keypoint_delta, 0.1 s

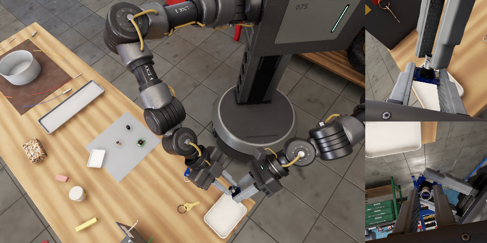R 91 676 156, 65 64 -42, 57 -4 82, 20. L 113 698 143, -76 50 -41, -5 59 81, 31. Camera 819, -6 87 49, 100 6 0

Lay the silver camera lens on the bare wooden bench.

R500501500492516512507485488 L500500500501495492500506508
